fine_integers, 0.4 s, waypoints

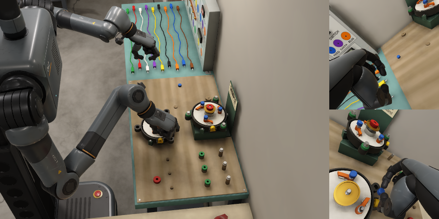R 466 -62 67, 0 0 -100, 95 -31 0, 2, tips 17 31 108, 25 56 109, 6 44 67, -13 42 60. L 424 301 117, 0 0 -100, -100 -1 0, 9, tips 17 -29 108, 25 -64 109, 6 -44 75, -13 -40 67. Base. Camera 367 -922 1148, 7 67 -74, 99 -10 1
46631,-6168,6735,25417,18447,81,236,1685,3114,10757,2470,5556,10911,560,4444,6738,-1338,4173,5991,42438,30112,11669,-22299,22094,-23,864,1714,-2863,10754,2548,-6365,10871,560,-4388,7485,-1309,-4011,6665,0,0,0

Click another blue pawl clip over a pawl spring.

43036,-3049,6711,26333,17076,-66,0,1834,3767,10508,2371,5009,10667,560,4443,6431,-1345,4318,5677,42479,30070,11656,-22299,22094,-21,840,1720,-2882,10753,2589,-6334,10857,560,-4346,7448,-1331,-4013,6588,0,0,-2
